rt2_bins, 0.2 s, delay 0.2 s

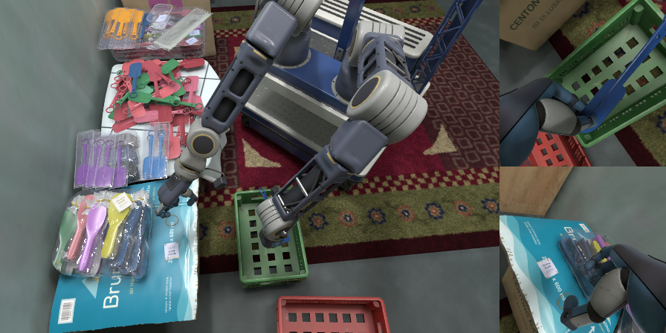R 831 -9 380, 10 12 -99, 95 -31 6, 29, tips 12 11 91, 13 68 91, 5 37 62, -8 34 55. L 663 204 225, -56 32 -76, -63 43 65, 0, tips 12 -34 104, 16 -43 106, 4 -43 104, -10 -41 102. Camera 942 319 1065, -40 -34 -85, -64 77 -1

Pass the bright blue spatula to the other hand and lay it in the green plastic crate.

0 139 129 118 123 135 110 163 128 128 128 128 128 128 128 128 128 128 128 128 128 133 96 134 132 132 255 128 128 128 128 128 128 128 128 128 128 128 128
